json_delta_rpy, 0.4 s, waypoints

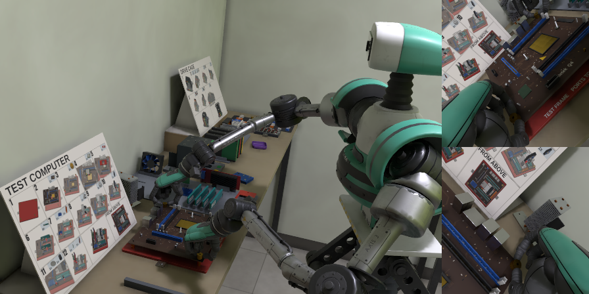R 583 -247 850, 3 1 -100, 100 2 3, 2, tips 13 35 106, 19 60 108, 7 45 63, -10 42 56, -22 41 51. L 452 21 851, 1 -1 -100, -88 47 -2, 5, tips 22 -33 107, 18 -61 109, 7 -45 63, -10 -41 57, -22 -41 52. Base. Camera 434 1057 1565, -1 -94 -35, -99 -3 10

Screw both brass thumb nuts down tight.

{"right": {"position": {"x": -0.3, "y": -1.0, "z": -0.4}, "rotation": {"roll": 0.0, "pitch": 0.0, "yaw": -0.3}, "grip": 0.00, "thumb": {"thumb_x": 9.0, "thumb_y": 21.0, "thumb_z": -13.0}, "index": {"index_x": 2.7, "index_y": -19.7, "index_z": -13.3}, "middle": {"middle_x": 0.0, "middle_y": 0.0, "middle_z": 0.6}, "ring": {"ring_x": -0.2, "ring_y": 0.2, "ring_z": -0.3}, "little": {"little_x": 0.4, "little_y": 0.0, "little_z": 0.0}}, "left": {"position": {"x": -0.4, "y": 0.8, "z": 0.2}, "rotation": {"roll": 0.3, "pitch": -0.3, "yaw": 31.1}, "grip": 0.08, "thumb": {"thumb_x": 0.0, "thumb_y": 2.0, "thumb_z": 0.0}, "index": {"index_x": 0.0, "index_y": -2.0, "index_z": 0.0}, "middle": {"middle_x": 0.0, "middle_y": 0.2, "middle_z": -0.3}, "ring": {"ring_x": -0.3, "ring_y": -0.5, "ring_z": 0.0}, "little": {"little_x": 0.8, "little_y": -0.6, "little_z": -0.4}}}
